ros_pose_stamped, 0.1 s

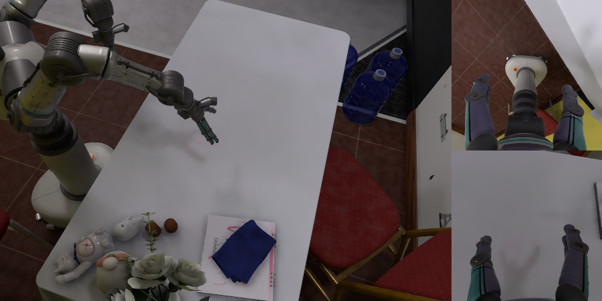R 430 -380 136, 53 -25 -81, -43 -90 0, 83, tips 0 -50 96, 8 49 97, -8 49 97. L 271 16 105, 0 0 -100, 0 -100 0, 83, tips 0 50 96, 8 -49 97, -8 -49 97. Camera 177 -871 868, 28 47 -84, 89 -45 5
right_pose: {position: {x: 0.4303, y: -0.3796, z: 0.1359}, orientation: {x: 0.927, y: -0.209, z: 0.303, w: 0.069}}
right_gripper: {position: 0.0832}
right_thumb: {thumb_x: 0.0000, thumb_y: -0.0503, thumb_z: 0.0961}
right_index: {index_x: 0.0076, index_y: 0.0495, index_z: 0.0967}
right_middle: {middle_x: -0.0076, middle_y: 0.0492, middle_z: 0.0969}
left_pose: {position: {x: 0.2706, y: 0.0156, z: 0.1051}, orientation: {x: -1.000, y: -0.001, z: 0.000, w: 0.000}}
left_gripper: {position: 0.0832}
left_thumb: {thumb_x: 0.0000, thumb_y: 0.0500, thumb_z: 0.0960}
left_index: {index_x: 0.0076, index_y: -0.0493, index_z: 0.0967}
left_middle: {middle_x: -0.0076, middle_y: -0.0493, middle_z: 0.0967}

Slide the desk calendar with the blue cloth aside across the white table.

finished: true
